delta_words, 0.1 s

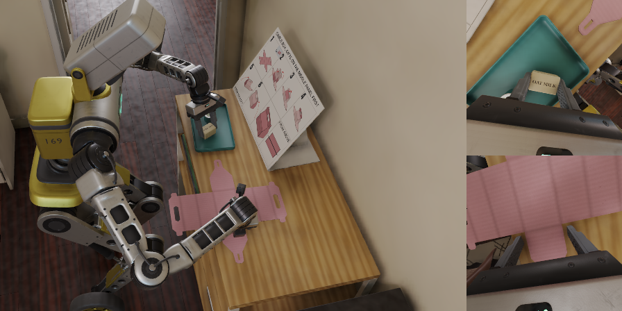R 84 1301 830, -6 94 34, 98 0 19, 88. L -6 1288 1222, 20 96 -22, -73 0 -68, 51. Base. Camera 1316, 5 76 65, 100 -6 0

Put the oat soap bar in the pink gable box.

R right 4 up 14 near 1 tipaway 0 open 1 L up 17 near 1 cw 1 close 13 B500500500
